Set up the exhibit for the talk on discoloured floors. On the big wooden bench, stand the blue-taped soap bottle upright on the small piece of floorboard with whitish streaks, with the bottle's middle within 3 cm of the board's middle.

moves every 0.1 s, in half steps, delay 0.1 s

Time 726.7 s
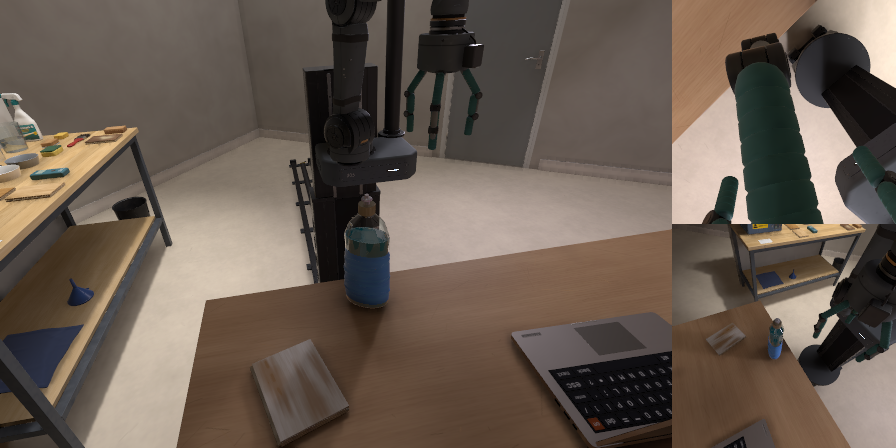C531 R550559437500600500402500481128e507494475

hold
R485500495499500497500
R462502487497502492500
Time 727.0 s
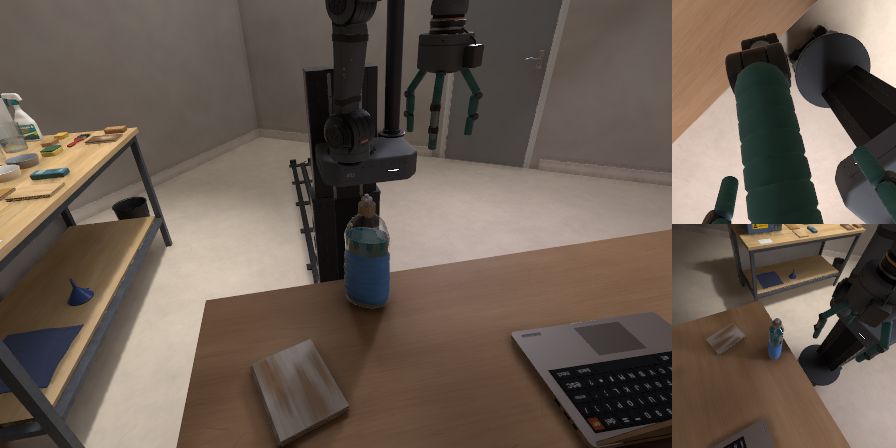C531 R550559437500600500402501481128e507494475

R437504479494504484500
R420504473493504482500
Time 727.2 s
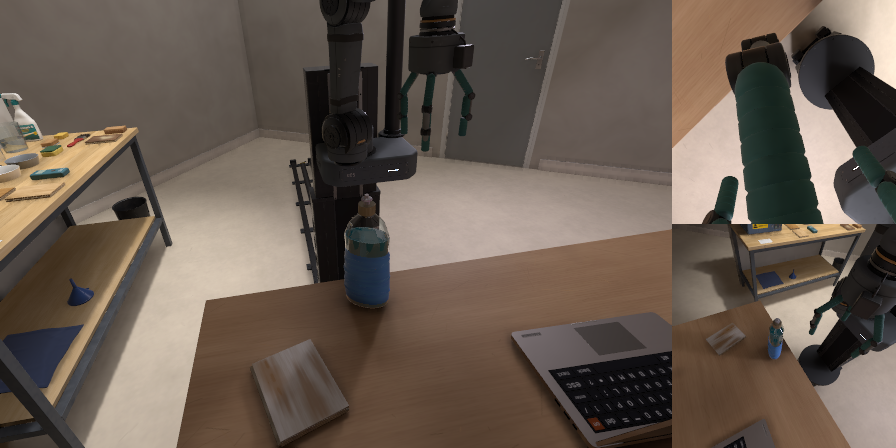C531 R545560435504600499402504482128e503494477

R410504471491504481500
R411504469492504479500
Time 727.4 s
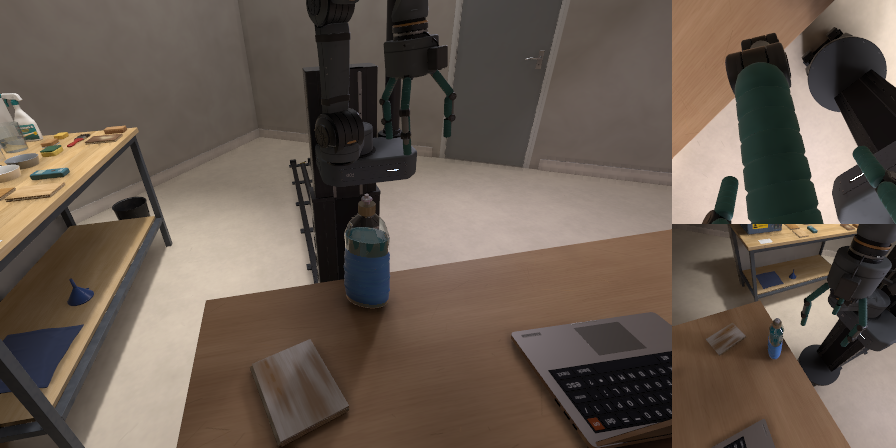C531 R533560431514599495402513483128e492494484

R413508470492504479500
R414514466491504481500
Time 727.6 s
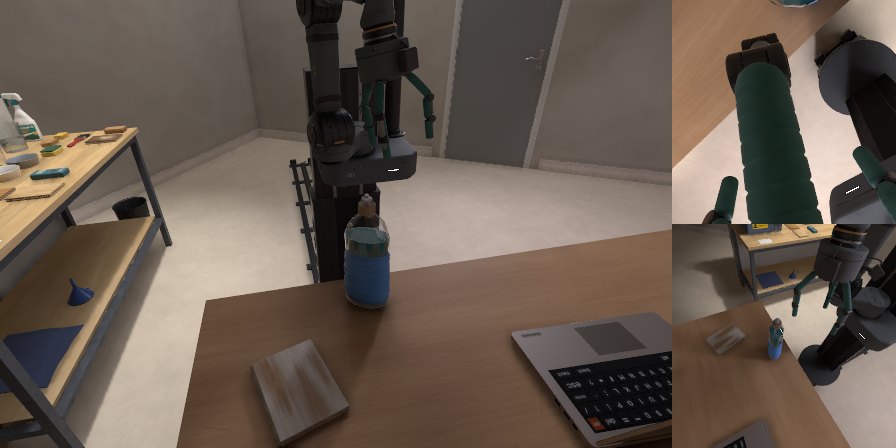C531 R526561429520598493403519484128e489494487

R418524463491504481500
R423534461491504481500
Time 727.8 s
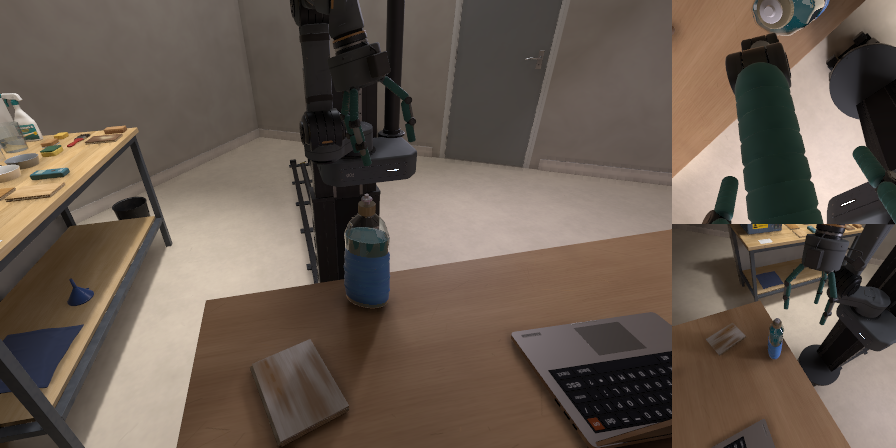C531 R517563425528595489405526484128e485494490

R427544459491506481500
R433550459491506481500
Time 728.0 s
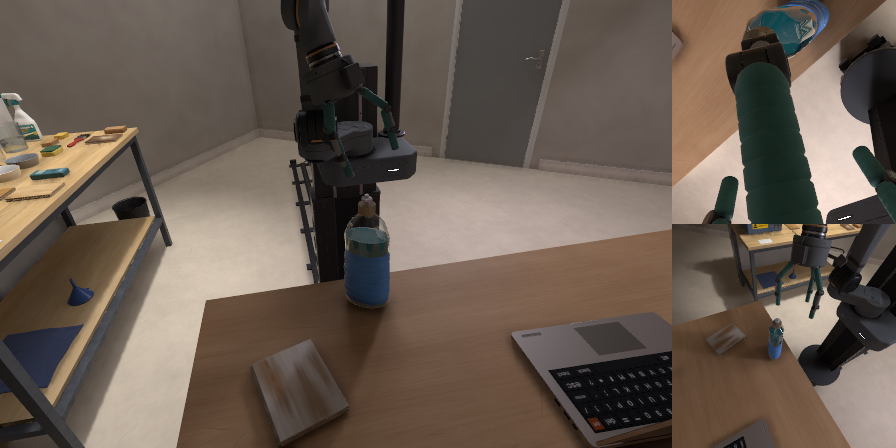C531 R509567420535593486407533485128e481494490

R446550463492504483500
R460542471492504488500
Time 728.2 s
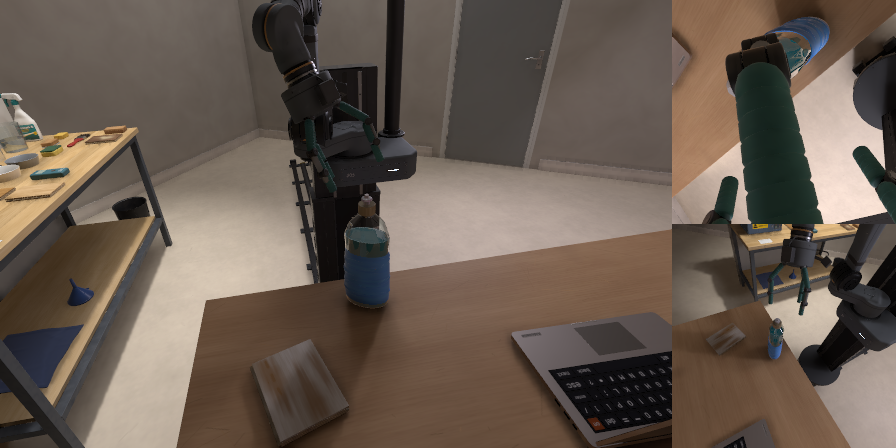C531 R502572416541589482409539485128e478494487

R480526482494504493500
R494512493
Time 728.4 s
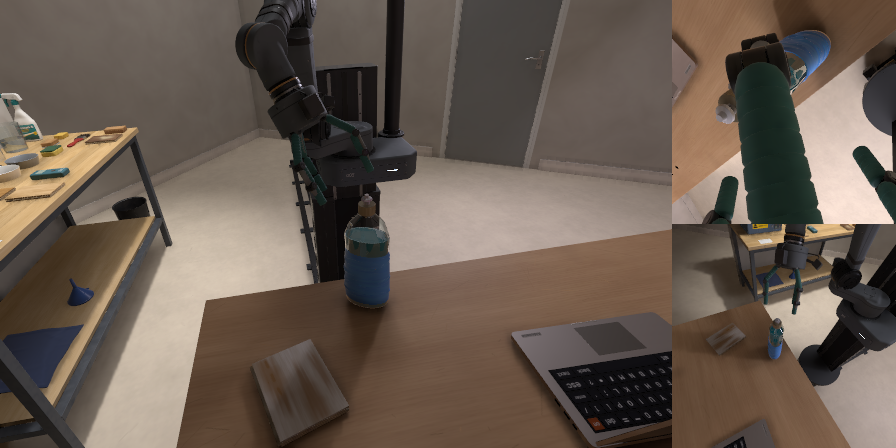C531 R497577413546587479411543486128e474494483

hold
R502500501
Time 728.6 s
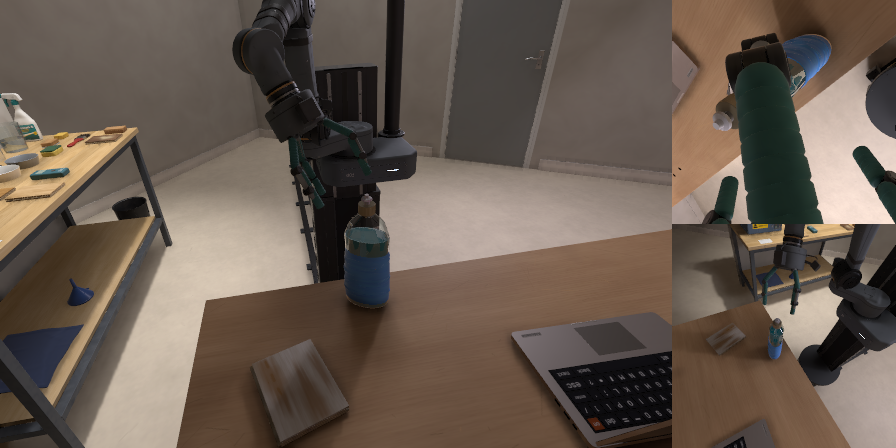C531 R497577413545587479411543486128e474495483

hold
hold
hold
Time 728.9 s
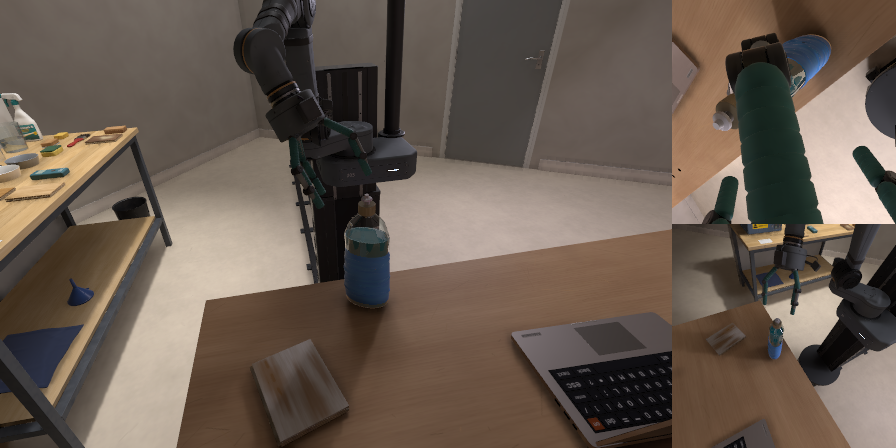C531 R497577413545587479411543486128e474494483

R504500500
hold
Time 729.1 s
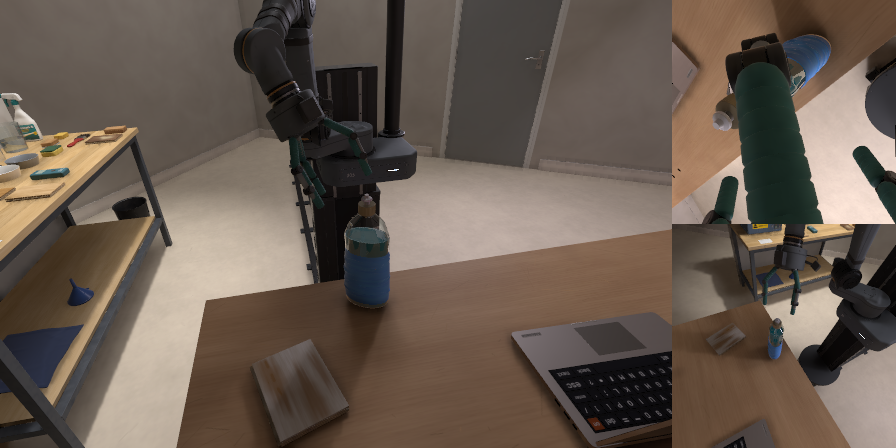C531 R498577413545587479411543486128e474494483

hold
hold
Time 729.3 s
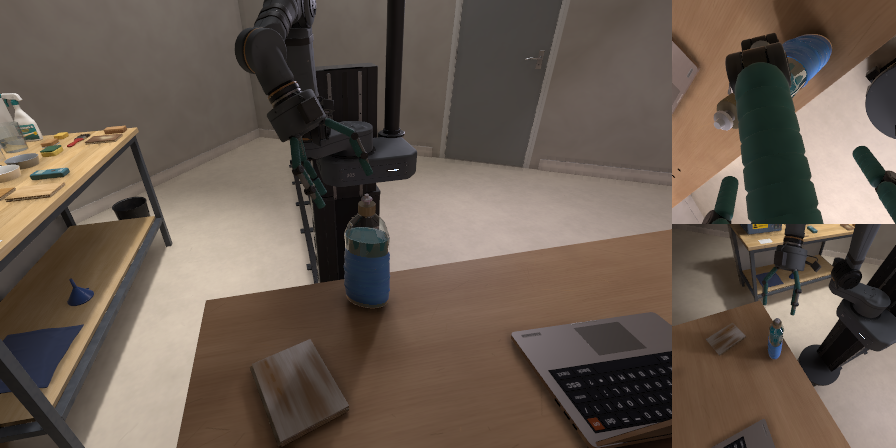C531 R498577413545587479411543486128e475494483

R503516488501490498488
R511534476501482498500
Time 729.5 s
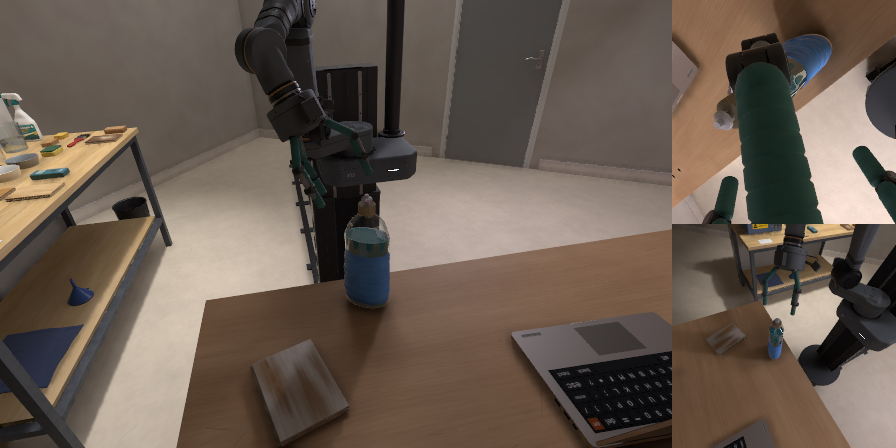C531 R498577412545587479411543485128e475494483

R523556473500480500500
R534568478499482502500
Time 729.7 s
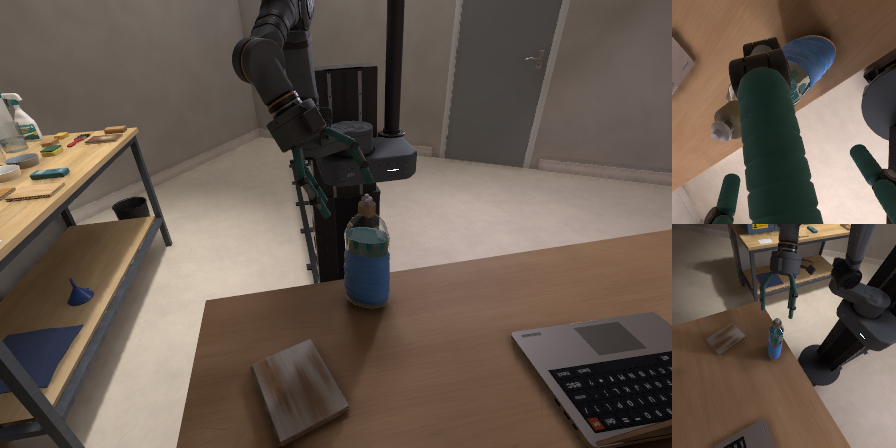C531 R499582409547586483413544478120e474495477

R541572487500488500500
R540572489
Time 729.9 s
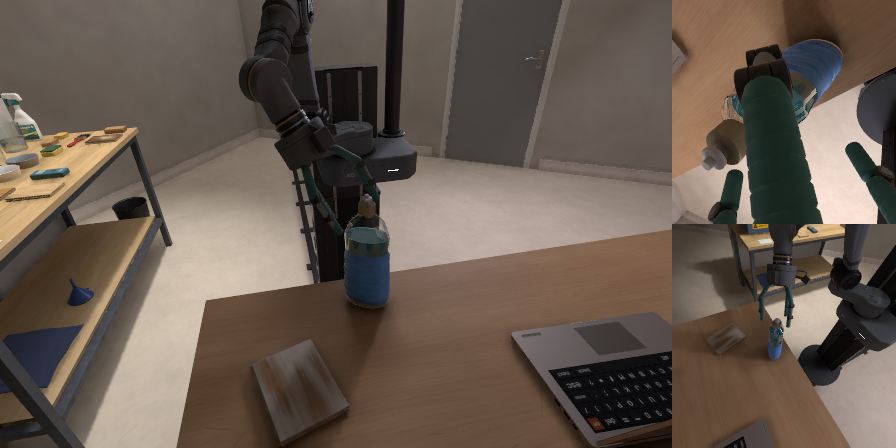C531 R505592407549587487415544472116e475498466

R535568489
R533560490
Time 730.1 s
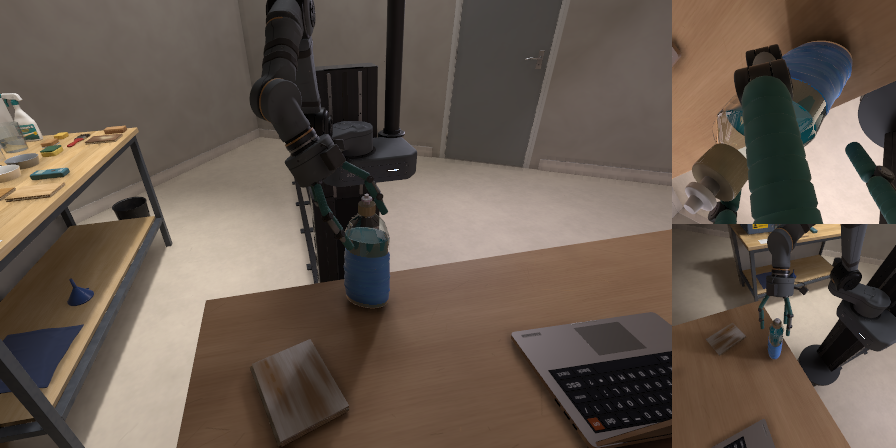C531 R509600406549586488415544472116e476500461

R525546494
R516530498
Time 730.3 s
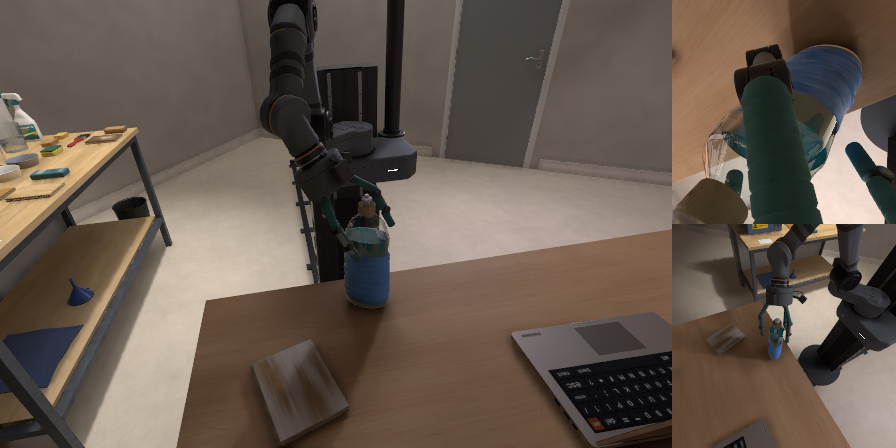C531 R512604405549586488415544472116e477501459

R507514499
hold
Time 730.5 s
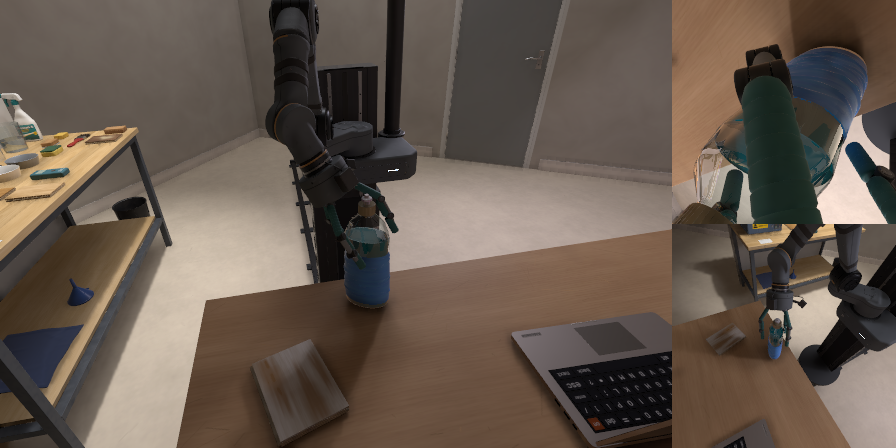C531 R513607405549586487415544472116e478502456

hold
hold
hold
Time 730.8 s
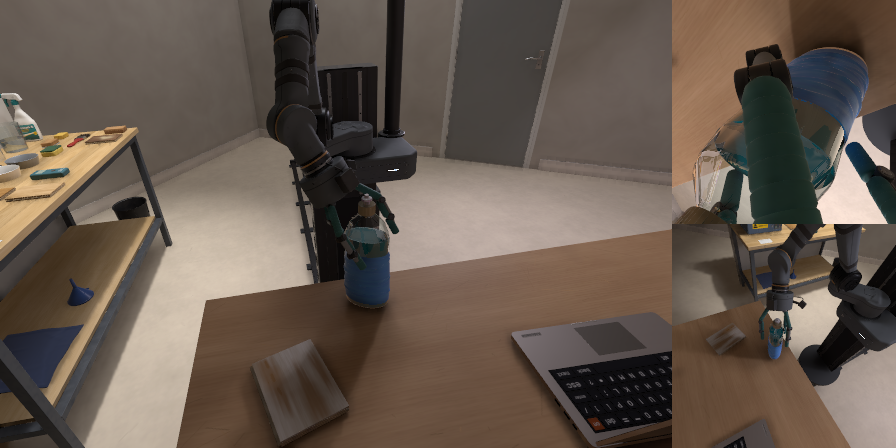C531 R513607405548586487415544472116e478502456

hold
hold
R498500499
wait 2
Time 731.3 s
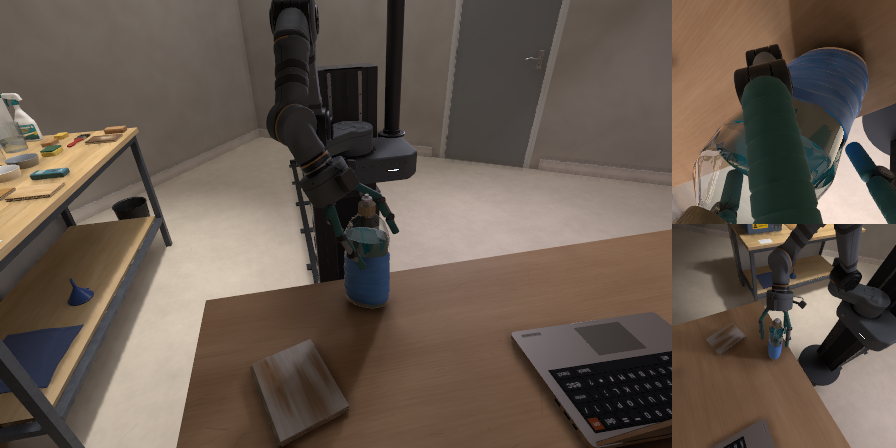C531 R513607405548586487415544472116e478502456

hold
R500500500500500500460
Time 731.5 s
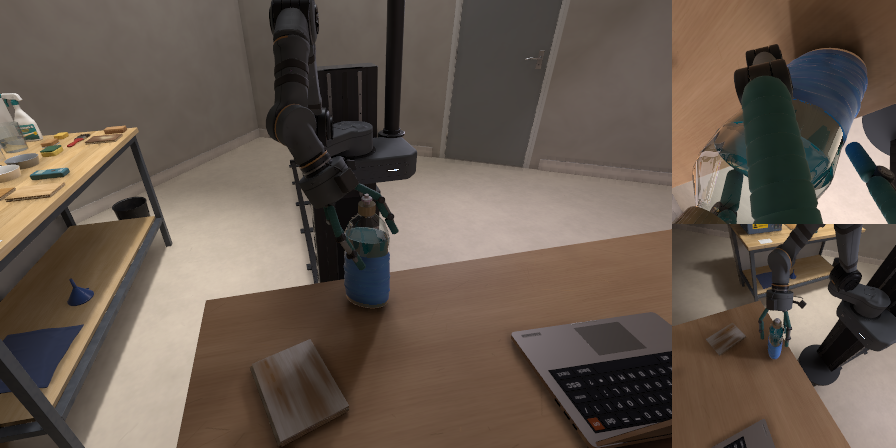C531 R513607405548586487415544472116e478502456

R500500500500500500460
R500500500500500500460
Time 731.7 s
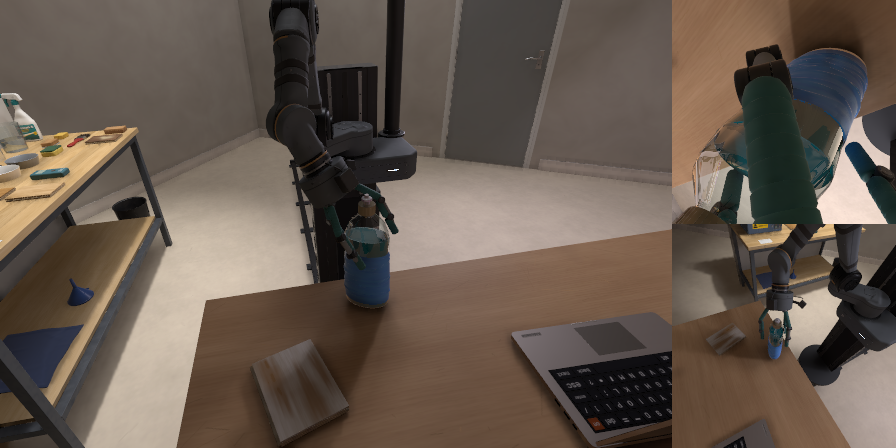C531 R513607405548586487415544472114e478502456

R500500500500500500460
R502500501500500500460
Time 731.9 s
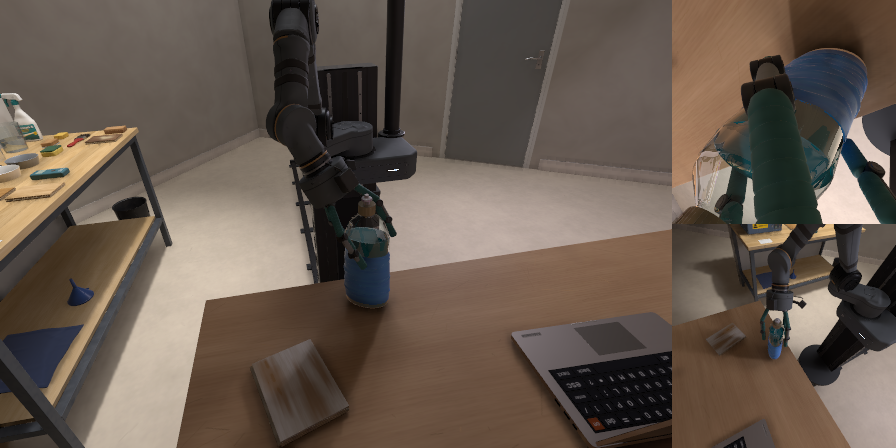C531 R513607405548586487415544472099e478502456

R502500501500500500460
R500500500499500502460
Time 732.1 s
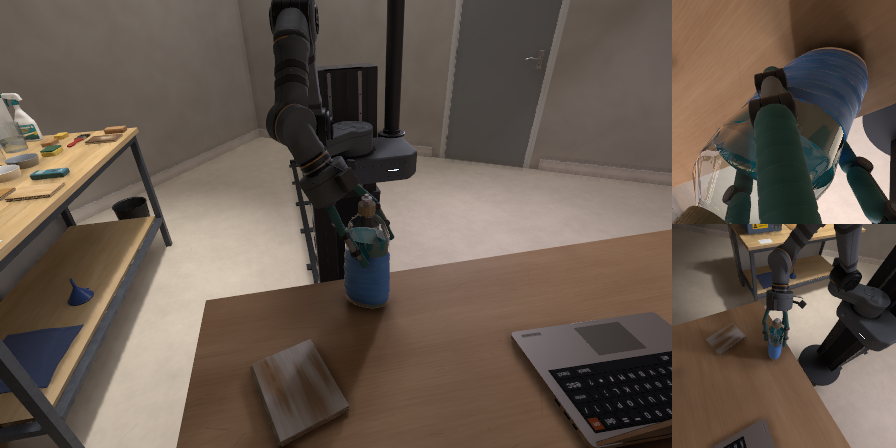C531 R513607405549586487415544472083e478502456

R499500497500500500490
R499500497500500500490
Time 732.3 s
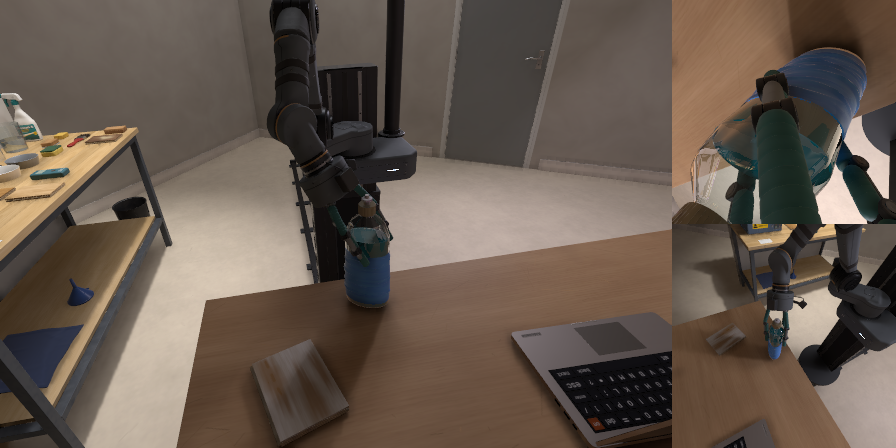C531 R513607405548587487414543472077e478502456

R501500498500500500490
R500500500500500500490
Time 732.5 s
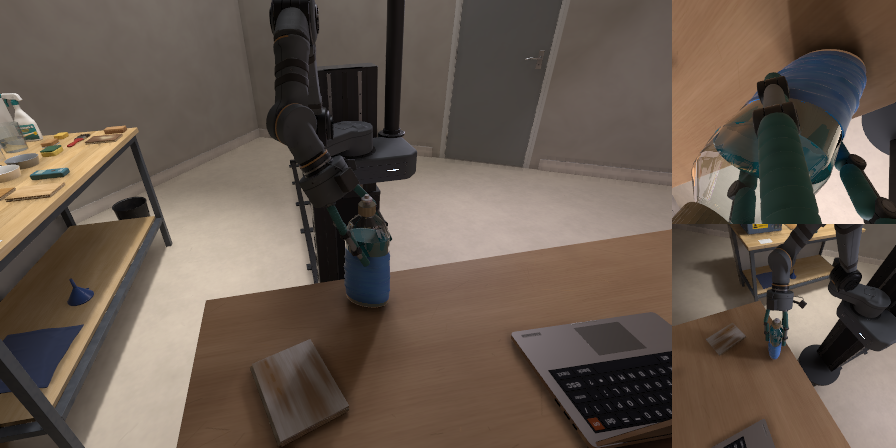C531 R513607405548587487414543472075e478502456

R500500500500500500490
R500500500500500500490
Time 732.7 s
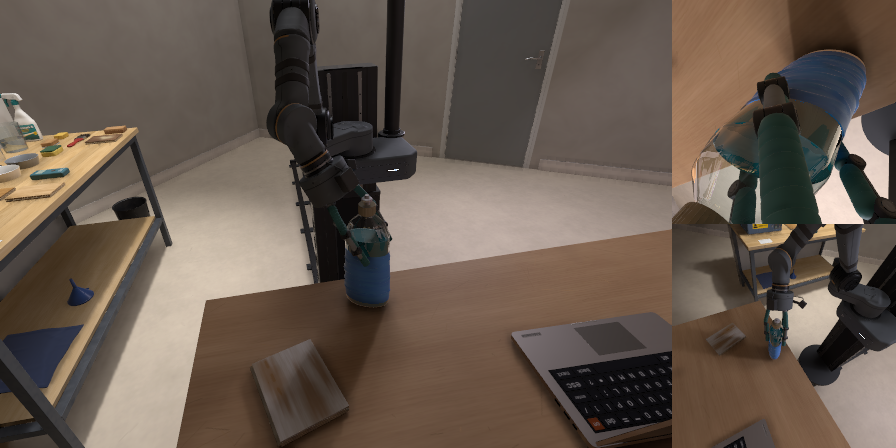C531 R513607405548587487414543472075e478502456

hold
hold
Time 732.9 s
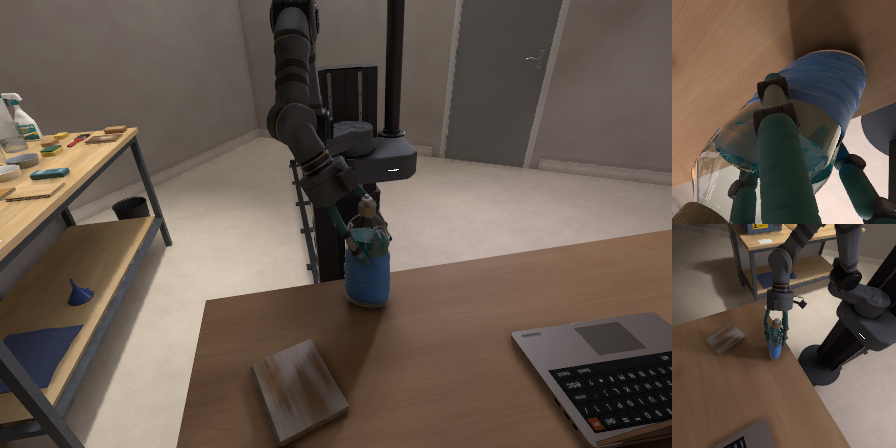C531 R513607405548587487414543472073e478501456

R501500498500500500490
R501490498500502500490
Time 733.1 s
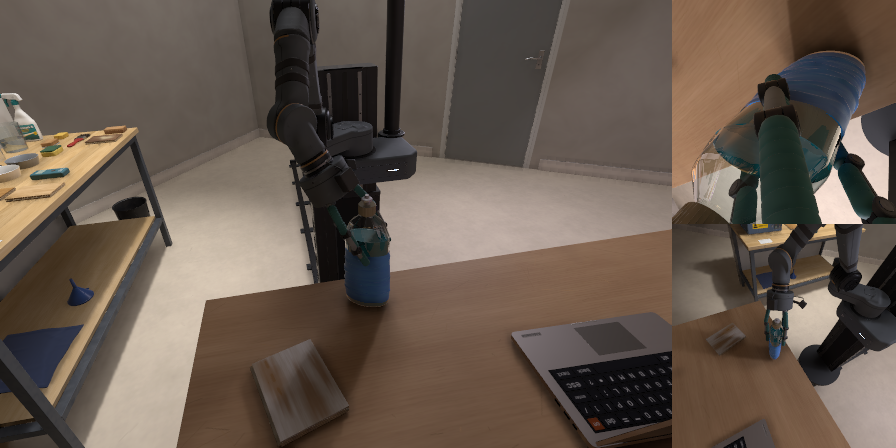C531 R513607405548587487414543472072e478501456

R499472497500504500490
R491454485498506499500
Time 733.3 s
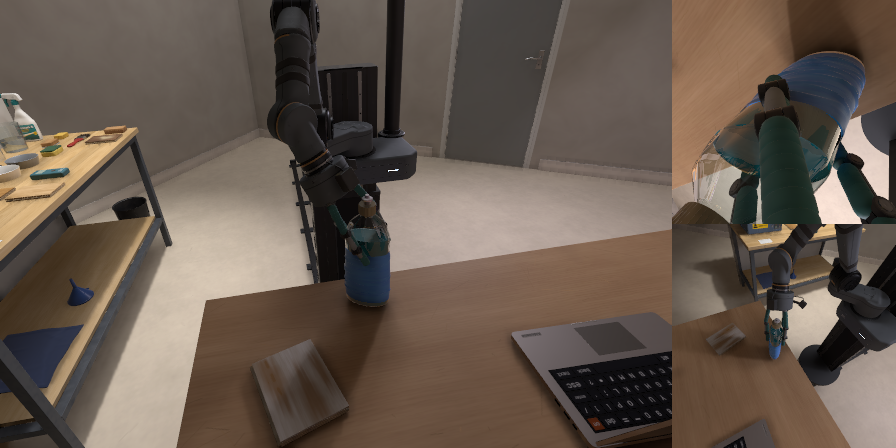C531 R513605404547587487414543473071e478501458

R477448463498510499500
R463454440498512499500
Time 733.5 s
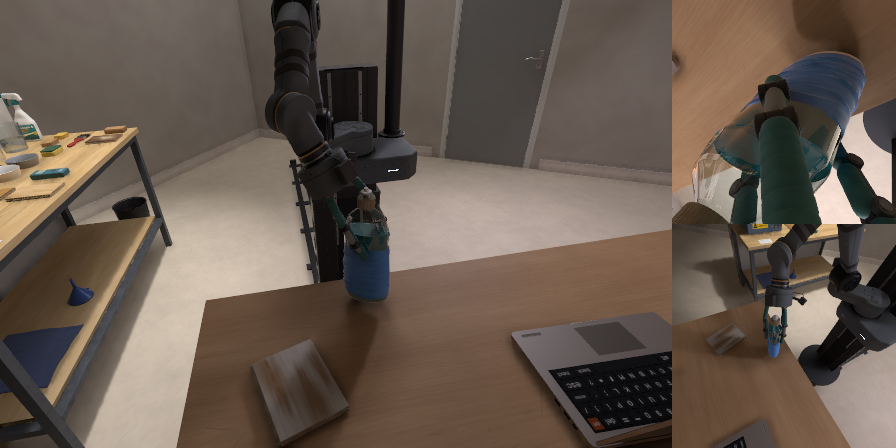C531 R511601403547587486413543475071e478500459

R453474420498514499500
R447492408496516498500
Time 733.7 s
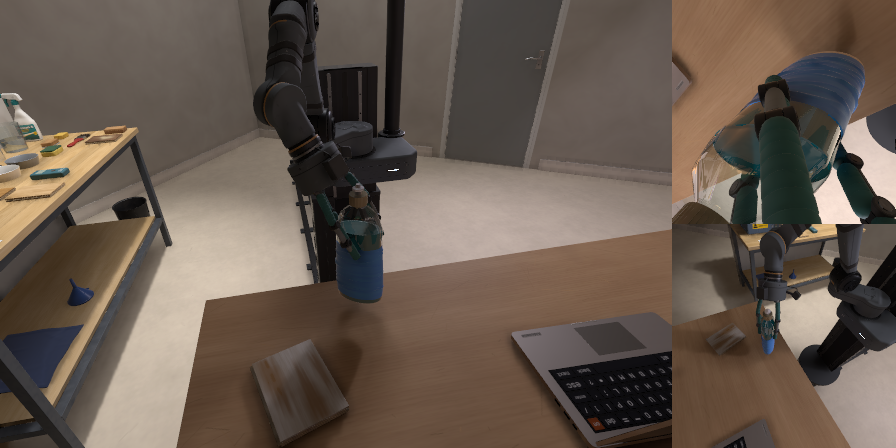C531 R507597395546587484412543479071e477501458

R443496407496516498500
R445494408496516500500
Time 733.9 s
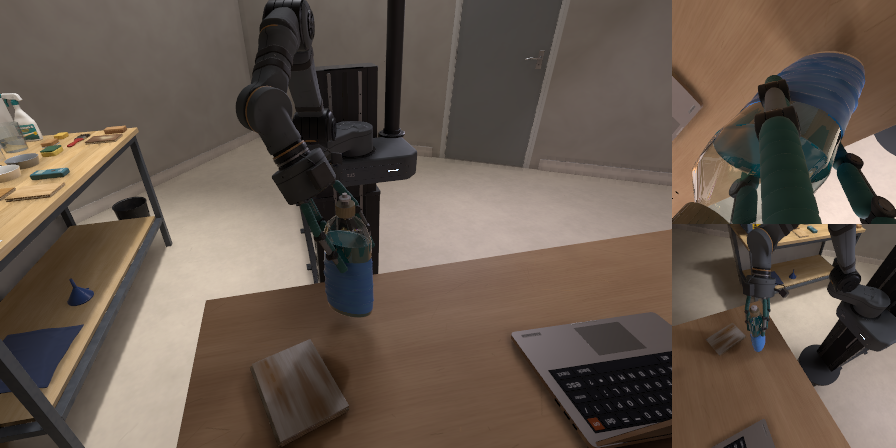C531 R501597385546587482411544485071e475504451

R445494408496516500500
R447496408496516500500
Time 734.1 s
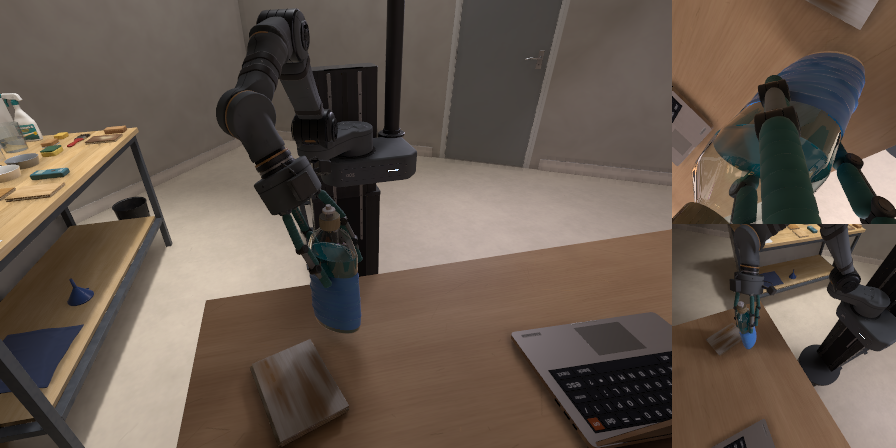C531 R495597375545587479411544489071e473508445

R446494406496516500500
R449494412495516502500
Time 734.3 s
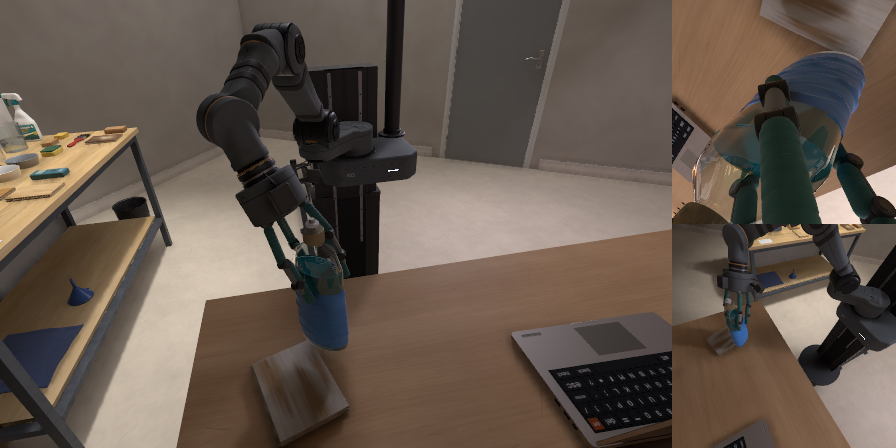C531 R488597362544587477410544496071e469516435

R455498423495514502500
R467502441496510500500
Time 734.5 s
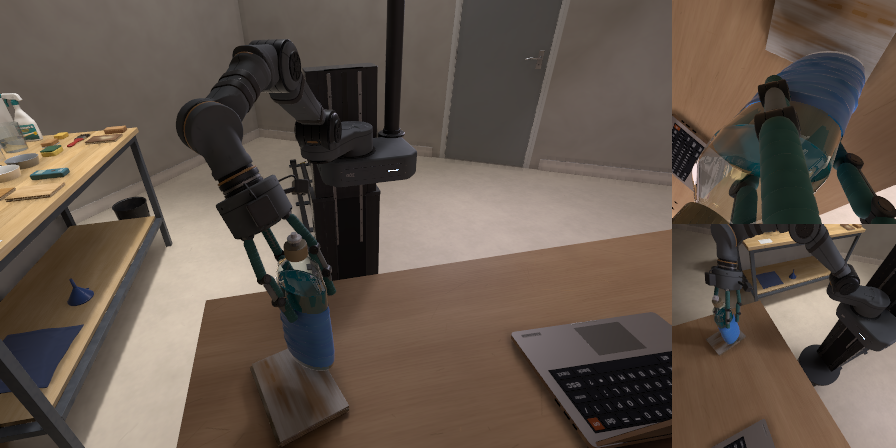C531 R484598356542587475410543499071e469520432

R478510462496508500500
R489508480
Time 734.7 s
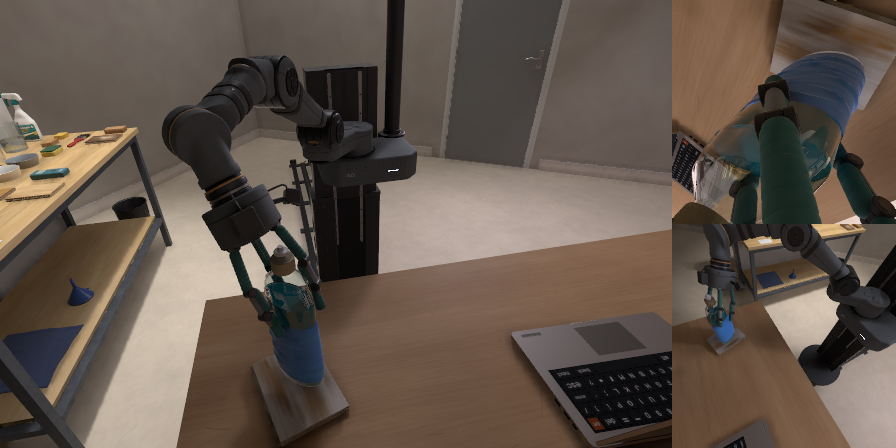C531 R480599350541587473410543502071e467526427

R496500494
hold
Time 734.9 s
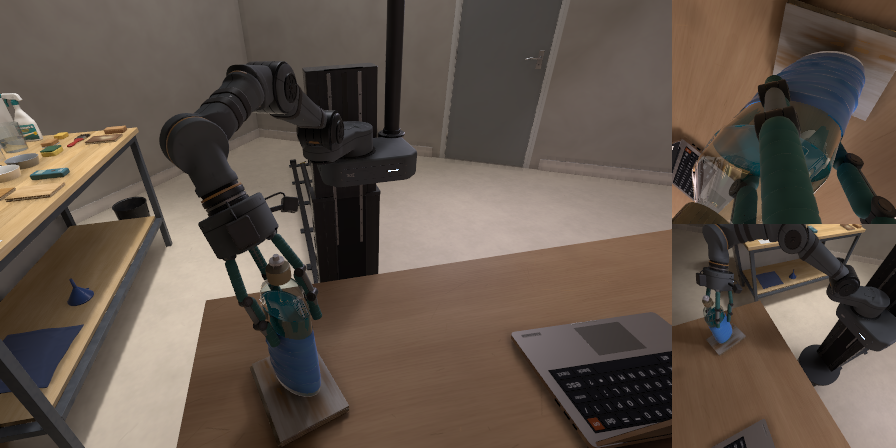C531 R480601348541587472410543503071e467528425

hold
hold
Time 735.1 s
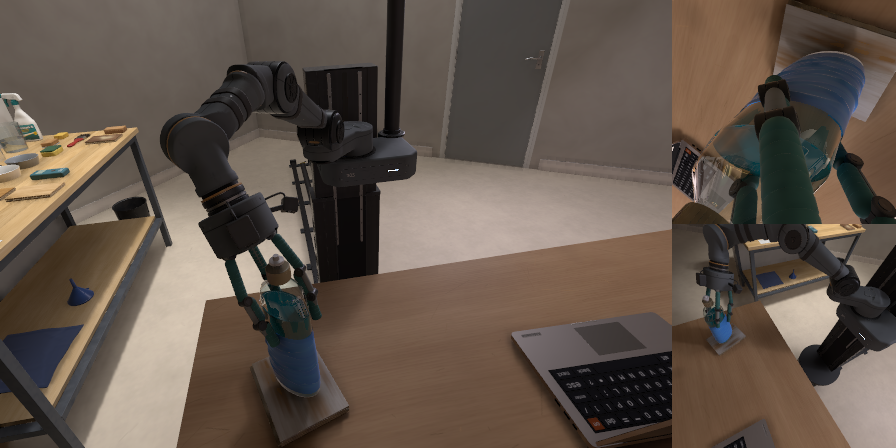C531 R480600348541587472410543503070e467528425

hold
R501492503
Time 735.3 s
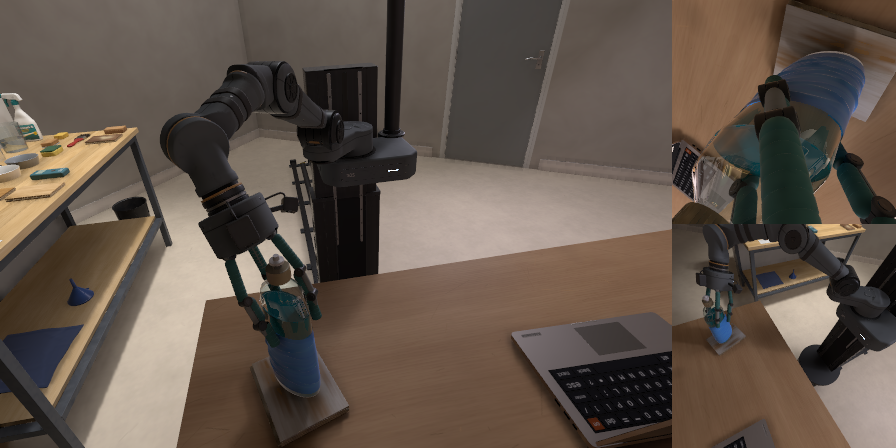C531 R480600348541587472410543503070e467528425

hold
hold
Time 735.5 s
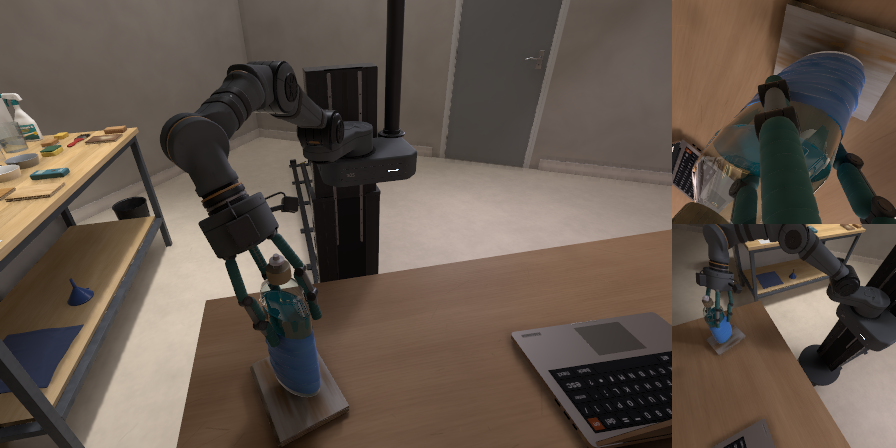C531 R480600348541587471410543503070e467528425

hold
R499496502
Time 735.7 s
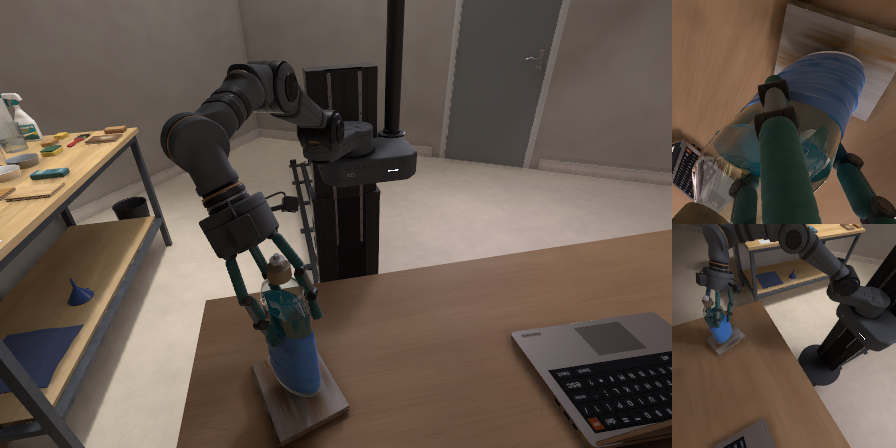C531 R480600348541587471410543503070e467528425

R498500504
R498504504
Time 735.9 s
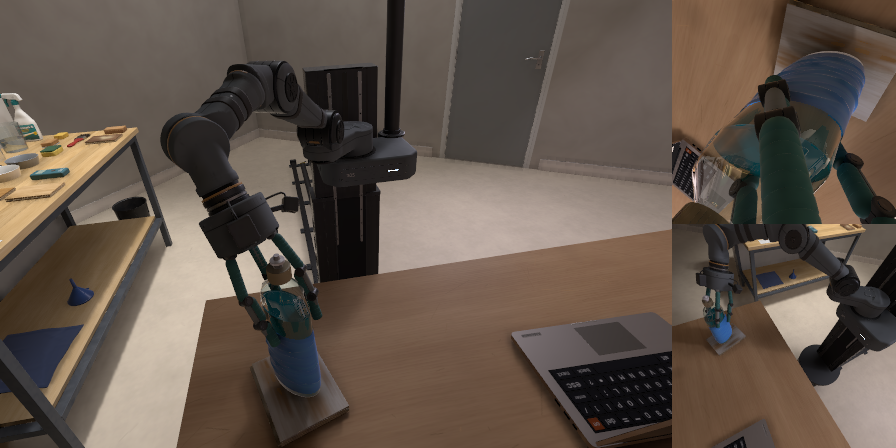C531 R480601348541587471410543503070e467528425

R499504502
R499504502
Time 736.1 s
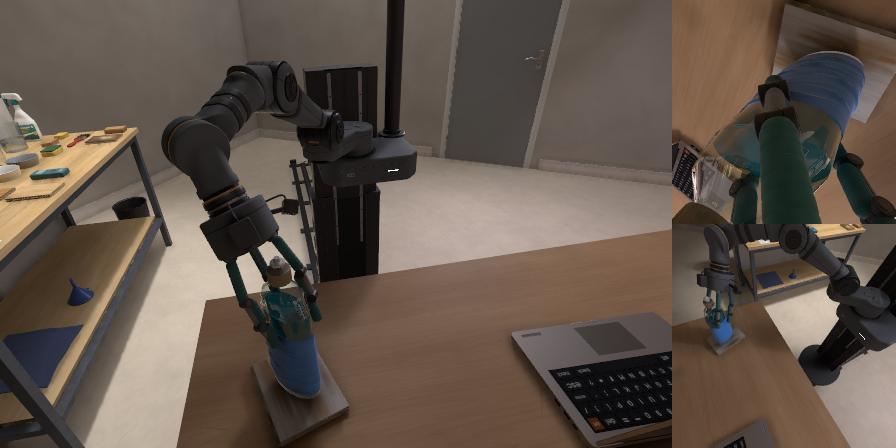C531 R480602348541587471410543503070e466528425

R501506503
R499506502
